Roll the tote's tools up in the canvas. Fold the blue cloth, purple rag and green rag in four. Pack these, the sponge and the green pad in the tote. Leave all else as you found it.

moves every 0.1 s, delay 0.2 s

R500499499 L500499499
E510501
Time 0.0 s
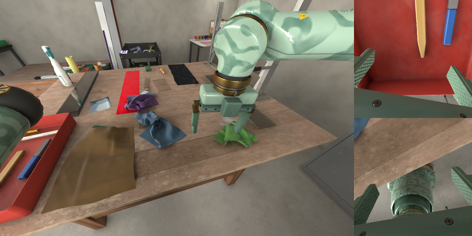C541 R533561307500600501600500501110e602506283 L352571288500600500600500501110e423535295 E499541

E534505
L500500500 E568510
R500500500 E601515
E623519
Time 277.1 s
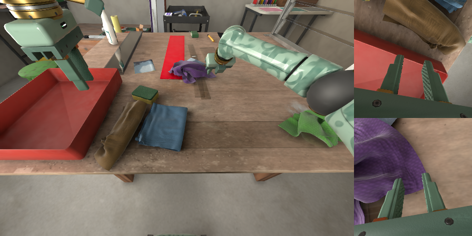C550 R551578391499581559600497506028e588537296 L450543312499600500517500401029e393511274 E500550

R501505504498497497500
R501506504497496497500
R501505504498496497500
R502504503499497497500
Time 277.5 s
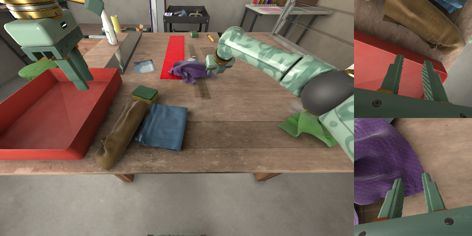C550 R551580392500583556599493510028e585538297 L450543312499600500517500401029e393511274 E500550

R501503502499498498500
hold
hold
hold
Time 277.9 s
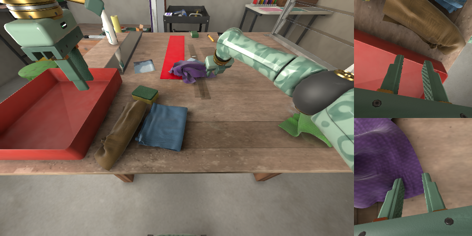C550 R552582393500584554598490515028e582538297 L450543312499600500517500401029e393511274 E500550

hold
hold
R500501500
R500502500
hold
hold
R501502500
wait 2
R501503499
hold
R501502500
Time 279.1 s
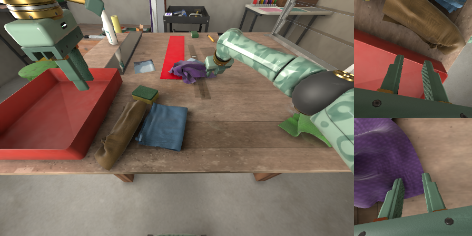C550 R552582394500584555598491515028e582539298 L450543312499600500517500401029e393511274 E500550

hold
R500503500500500499492
R499503499
R498502499499500499490
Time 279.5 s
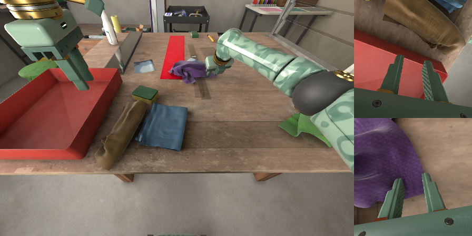C550 R552582394500584555598491515028e582539298 L450543312499600500517500401029e393511274 E500550

R497502499499500499496
R497502499500500500497
R496503499500500500496
R497502499500500500497
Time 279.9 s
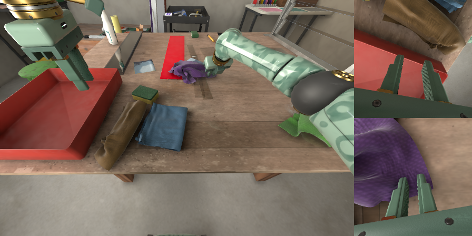C550 R551582393500584555598490515015e581539298 L450543312499600500517500401029e393511274 E500550

R496502499
R498502499500500499495
R498502499
R499502499499500500500
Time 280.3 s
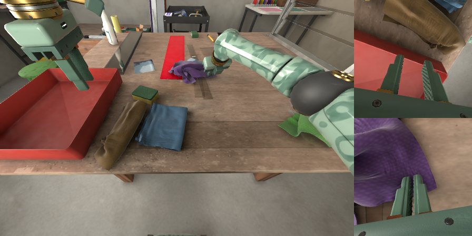C550 R549582393500584555598490515005e581539298 L450543312499600500517500401029e393511274 E500550

hold
hold
R500503500
hold
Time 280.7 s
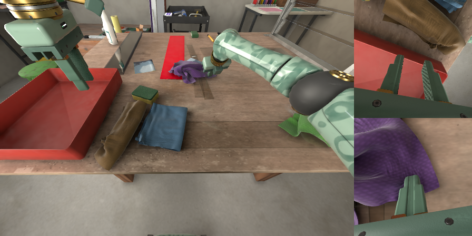C550 R549582393500584555598490515000e580539298 L450543312499600500517500401029e393511274 E500550

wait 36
R499494498500501500510
R498486496500501501523
R494476494500502502500
R488471492500503502512
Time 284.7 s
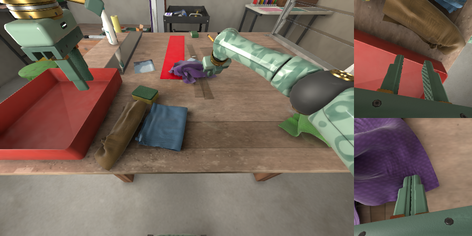C550 R549581392500584554598490514015e580539298 L450543312499600500517500401029e393511274 E500550

R477475493501503502500
R468482495501503502511
R464487496501503502500
R463488496501503502512
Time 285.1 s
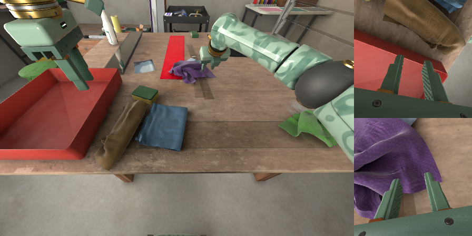C550 R540570390500583555599494510046e578533298 L450543312499600500517500401029e393511274 E500550

R464489496501502502500
R464491497502502501507
R468500498502502501500
R474512500501502501500
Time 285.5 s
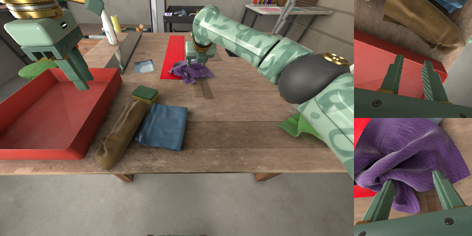C550 R527566389499583556600496507065e569531299 L450543312499600500517500401029e393511274 E500550

R485525503
R493532504e489513499
R499529503
R500521502
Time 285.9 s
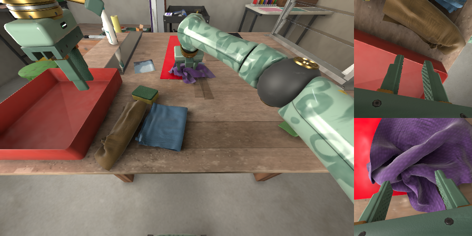C550 R518573389500582557600497504065e559533299 L450543312499600500517500401029e393511274 E500550

R500511501
hold
hold
hold
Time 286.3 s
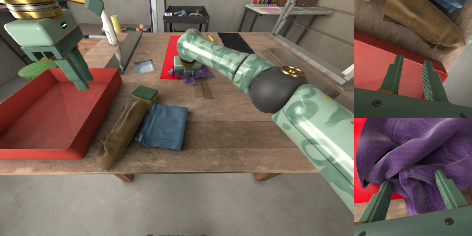C550 R518581391500582557600497504065e557537298 L450543312499600500517500401029e393511274 E500550

R500500499500500500490
R500500499500500500490
R500500499500500500490
R501499500500500500490
R501499500500500500490
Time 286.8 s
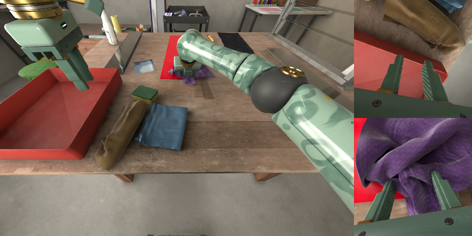C550 R517581390500582557600497504055e557537298 L450543312499600500517500401029e393511274 E500550

R500499499500500500490
R499499499500500500490
R500499499500500500490
R500499499500500500490
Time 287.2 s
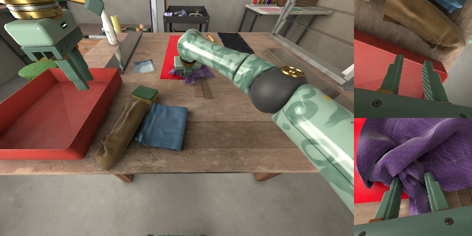C550 R518581391500582557600497504035e557537298 L450543312499600500517500401029e393511274 E500550

R500499499500500500490
R500499500500500500490
R500499500500500500492
R500499499501500500495
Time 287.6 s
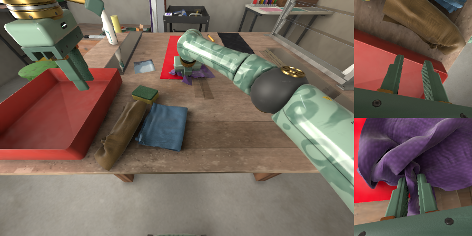C550 R518581390500582557600497504015e557537298 L450543312499600500517500401029e393511274 E500550

hold
hold
hold
hold
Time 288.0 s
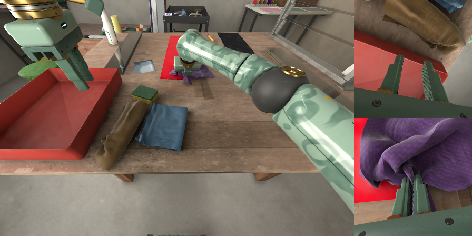C550 R517581390500582558600497504004e558537299 L450543312499600500517500401029e393511274 E500550

hold
hold
hold
hold
hold
hold
R500500500
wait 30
R499495499
R498491499
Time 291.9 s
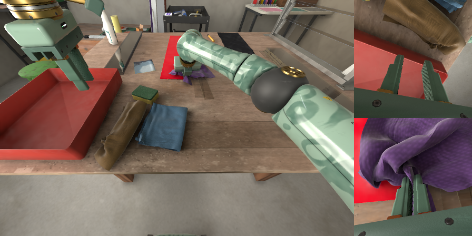C550 R518581391500582558600497504004e557537298 L450543312499600500517500401029e393511274 E500550

R497485499
R497481500
R496478500
R495478499499500501500
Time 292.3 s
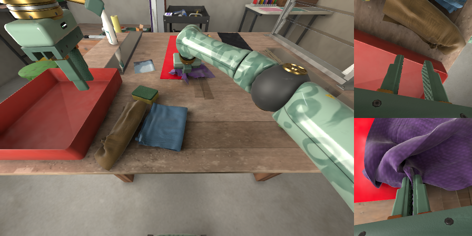C550 R517577390500582558600497504003e557536298 L450543312499600500517500401029e393511274 E500550

R496478499
R496479499500500500500
R496479499
R497478499501500500500
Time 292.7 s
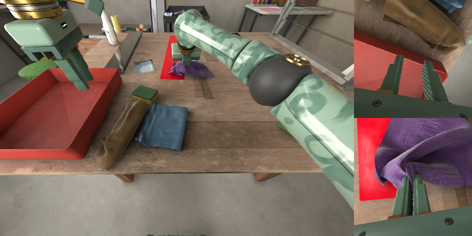C550 R515568390499582557600498504003e553532298 L450543312499600500517500401029e393511274 E500550

R497478499502500500500
R497478499
R497479498502500500500
R498478498502500500500
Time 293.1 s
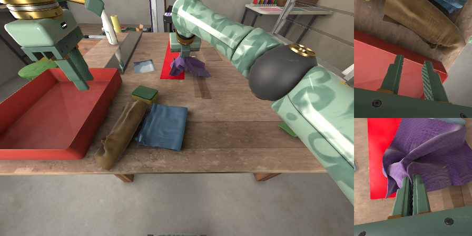C550 R514560390500581558600497504004e551527297 L450543312499600500517500401029e393511274 E500550

R499478498502500500500
R498479498502500500500
R497482498502500500500
R498487498
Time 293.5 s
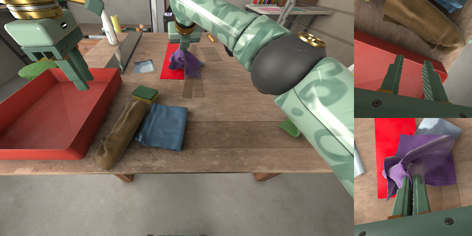C550 R513551390500580560600497504003e550523296 L450543312499600500517500401029e393511274 E500550

R499492499
R500495499501500500500
hold
hold
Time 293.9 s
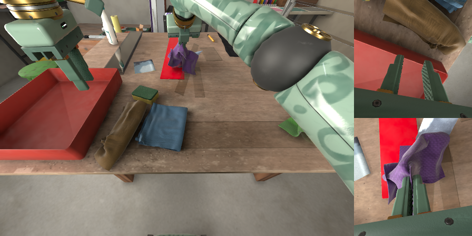C550 R512547389500579561600497504003e549521295 L450543312499600500517500401029e393511274 E500550

hold
hold
hold
hold
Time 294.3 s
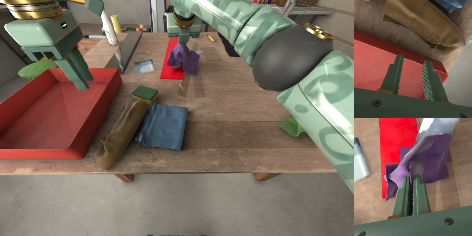C550 R512547389500579561600497504003e549521296 L450543312499600500517500401029e393511274 E500550

hold
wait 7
R500500499 L506501503501500498500
L513504508501501496500e505500505
R501502500 L521507515502502494500
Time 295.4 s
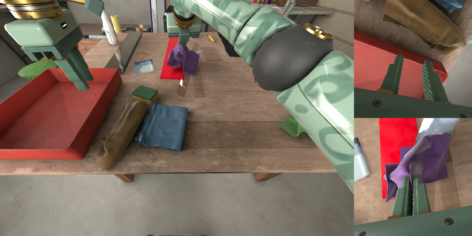C550 R512547389500579561600497504003e549521296 L450543312500600500517500401029e393511274 E500550

R501502500 L527508518503502492500
R500503499 L530510520504502490500
R500502499 L530510521504503490500
R500502499 L530510521504503490500
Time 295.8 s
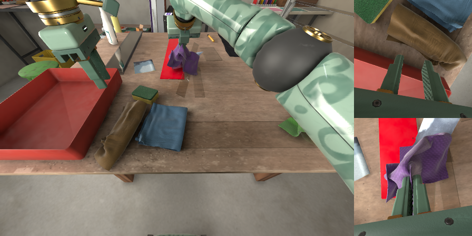C550 R512548389499579561600497504003e550522296 L461547319511599503515502401029e398515280 E500550

R501502499 L531510520504502490500
R500503499 L531510520504502490500e515526515
R500503499 L530509520504502490500
R500503499 L529510520503503490500
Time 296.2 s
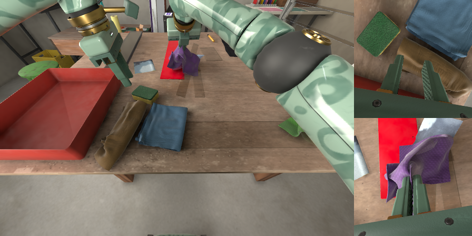C550 R512550389500579561600497504003e551522296 L471550327522597507512504401029e403521285 E500550

R501502499 L529511521504503490500
R500502499e501498501 L529513520504502490500
R499502499 L528514520504501491500
R500502499 L526515520503500492500
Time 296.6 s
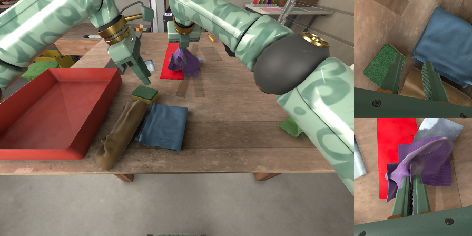C550 R512552389500579561600497504003e552523297 L485556337537592510509508401029e412533291 E500550

R500504499 L525516520503500493500
R500504499 L525517520504500493500
R500503499 L525517520504500492500
R501503499 L525517520503500492500
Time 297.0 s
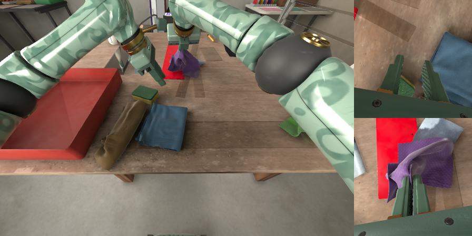C550 R512554389500579561600497504003e552524297 L496563346546588513509510401029e419541294 E500550

R500504499 L524516520503500493500
R500503499 L520513516503500494500
R500502499 L514510511503500496500
L507504506
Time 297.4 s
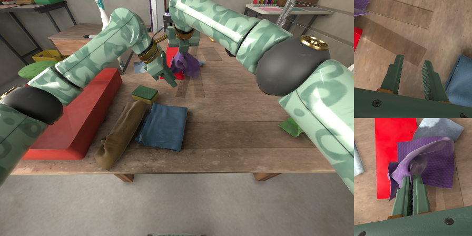C550 R512555389500579561600497504003e553525297 L505570354555582516510513401029e427548296 E500550

L503501502501499499500
hold
hold
hold
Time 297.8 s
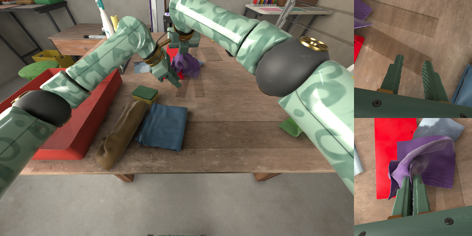C550 R512556389500579561600497504003e554525297 L507571356556581518510514402029e429549296 E500550

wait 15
Le495490501
Le491480501
L500499499e490475501
L500499499500501500500e492475500
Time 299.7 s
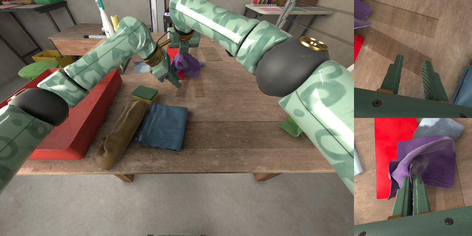C550 R512556389500579561600497504003e554525297 L507571355556581518511514402029e427545296 E500550

Le493475500
L500499499e495474499
Le497479499
hold
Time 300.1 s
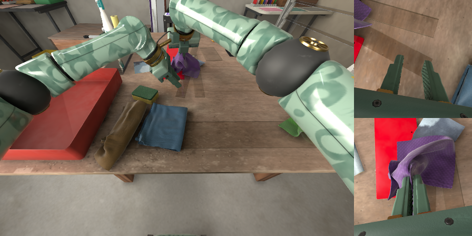C550 R512556389500579561600497504003e554525297 L507571355556581518510514402029e425538296 E500550

L499499499
hold
hold
hold
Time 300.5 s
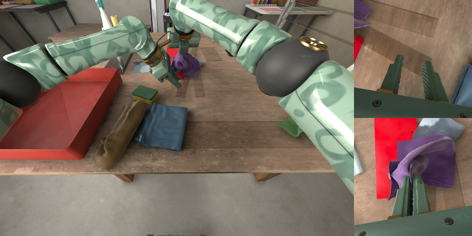C550 R512556389500579561600497504003e554525297 L507571355556581518510514402029e424532296 E500550

hold
hold
hold
hold
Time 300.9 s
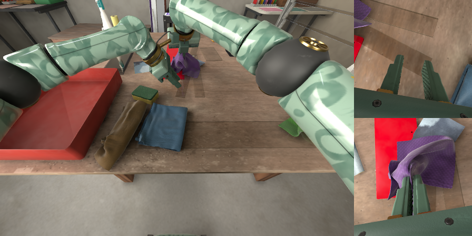C550 R512556389500579561600497504003e554525297 L507571355556581518510514402029e424532296 E500550

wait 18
L502502501499502500503
L504506503497506501506
L506511505495509502500
L507513506494512502503
L508514506494513502500
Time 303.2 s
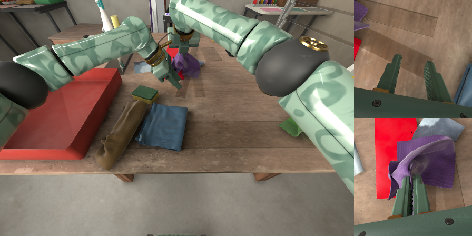C550 R512556389500579561600497504003e554525297 L508574357556582510503510401035e430534298 E500550

L508514506494513502500
L507511505496510502500
L505508503497507501500
L502504501498504501500
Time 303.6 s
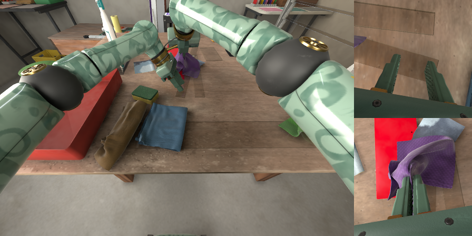C550 R512556389500579561600497504003e553525297 L511579359555583493484502401038e448537299 E500550

L501501500499501501503
hold
hold
L500499499
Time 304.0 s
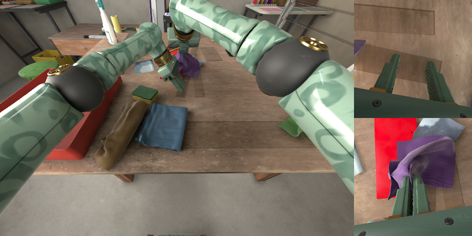C550 R512556389500579561600497504003e553525297 L512581360554584489481500402041e455537299 E500550

hold
hold
hold
hold
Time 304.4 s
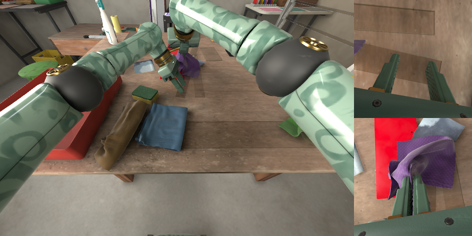C550 R512556389500579561600497504003e554525297 L512581360553584490481500402041e455537299 E500550

hold
L500500499
L500502500
L500503500
L500502499
L500502499
L500503499
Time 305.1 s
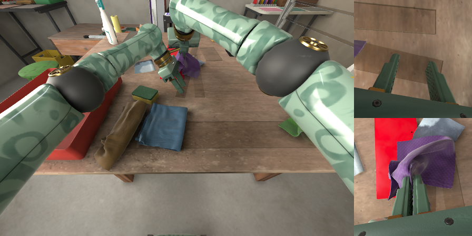C550 R512556389500579561600497504003e554525297 L512582360554584490481500402041e455537299 E500550

L500498499
L500497499
hold
hold
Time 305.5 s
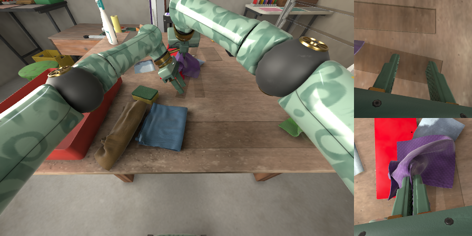C550 R512556389500579561600497504003e554525297 L512582360554584490481500402041e455537299 E500550

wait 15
L500500499
L500501499
L500502499
hold
hold
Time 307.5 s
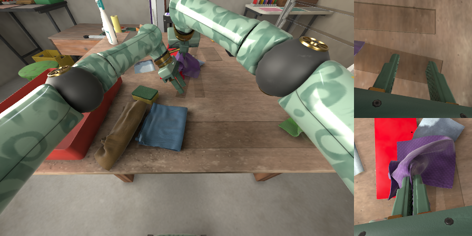C550 R512556389500579561600497504003e554525297 L512582360554584490481500402041e454537299 E500550

L500500499
L500501499
hold
hold
hold
L500502499
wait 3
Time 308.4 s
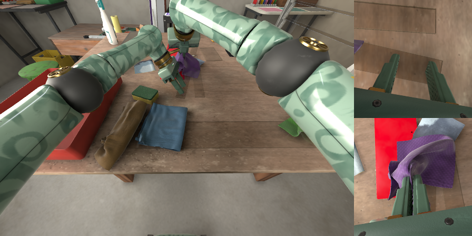C550 R512556389500579561600497504003e554525297 L512582360554584490481500402041e454538299 E500550

hold
R500497500
R500495500501500500500
R500493499502500500500
R500493499502500500500
R499492500502500500500
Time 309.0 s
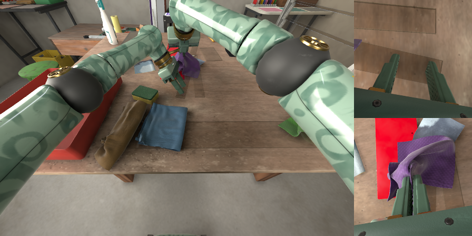C550 R512555389500578562600497504003e553525297 L512582360554584490482500402041e454538299 E500550

R499493500
R499493499502500500500
R500492499
R500492500502500500500
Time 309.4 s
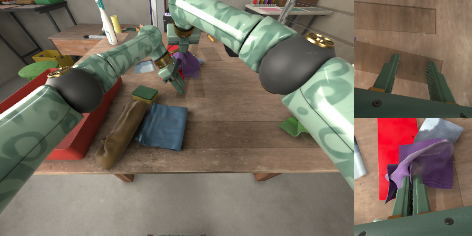C550 R512552389500577564600497504003e555524297 L512582360554584490482500402041e454538299 E500550

R500492500502500500500 L500501499
R500492500502500500500
R500492499502500500500
R499492499502500500500 L500502499
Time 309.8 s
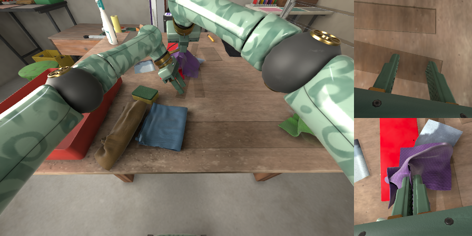C550 R512549389500575566600497504003e556523297 L512582360554584490481500402041e454538299 E500550

R499492499502500500500
R499492499502500500500
R500491499502500500500
R500499499500500500500 L500501499
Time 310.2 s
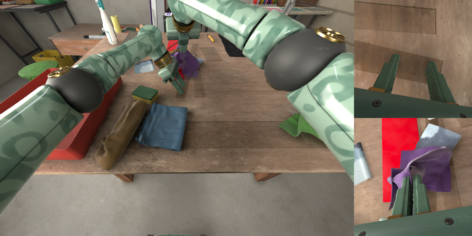C550 R512547389500574567600497504003e556522297 L512582360554584490481500402041e454538299 E500550

R500502499500500500500
hold
hold
hold
